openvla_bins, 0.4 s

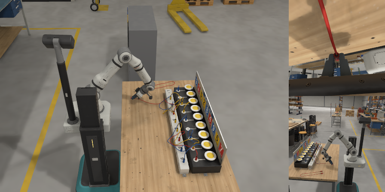R -97 13 2308, -66 43 62, -32 58 -75, 11. Base. Camera 1480, 1 -79 -62

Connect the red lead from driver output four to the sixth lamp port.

177 126 59 114 145 72 0 128 128 128
